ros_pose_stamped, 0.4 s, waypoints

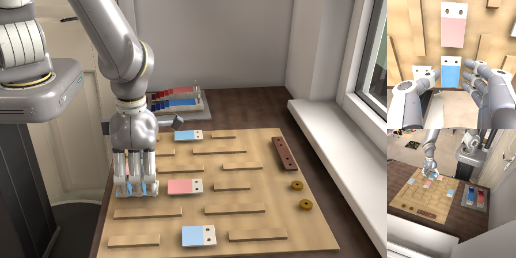R 392 -238 49, 0 -1 -100, 9 -100 1, 52, tips 0 -39 176, 30 37 178, 0 36 178, -30 36 178. Camera 549 -877 548, -5 86 -50, 100 4 -2
pose: {position: {x: 0.3915, y: -0.2383, z: 0.0488}, orientation: {x: 0.999, y: 0.043, z: -0.002, w: 0.004}}
gripper: {position: 0.0516}
thumb: {thumb_x: 0.0000, thumb_y: -0.0386, thumb_z: 0.1756}
index: {index_x: 0.0303, index_y: 0.0367, index_z: 0.1781}
middle: {middle_x: 0.0000, middle_y: 0.0363, middle_z: 0.1781}
ring: {ring_x: -0.0303, ring_y: 0.0365, ring_z: 0.1780}

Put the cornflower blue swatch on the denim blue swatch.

pose: {position: {x: 0.3930, y: -0.2374, z: 0.0295}, orientation: {x: 0.999, y: 0.043, z: -0.001, w: 0.005}}
gripper: {position: 0.0519}
thumb: {thumb_x: 0.0000, thumb_y: -0.0382, thumb_z: 0.1755}
index: {index_x: 0.0303, index_y: 0.0364, index_z: 0.1780}
middle: {middle_x: 0.0000, middle_y: 0.0361, middle_z: 0.1780}
ring: {ring_x: -0.0303, ring_y: 0.0366, ring_z: 0.1780}
